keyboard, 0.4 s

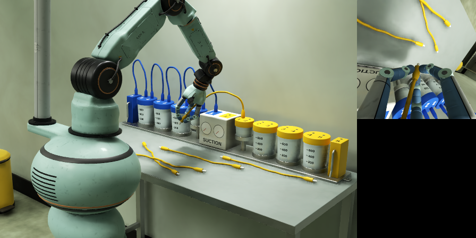R 24 541 1947, -40 90 16, -63 -40 66, 11, tips 0 -13 145, 12 8 145, -12 7 145. Base. Camera 676, 0 27 96, 100 0 0

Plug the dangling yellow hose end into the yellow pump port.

> x11
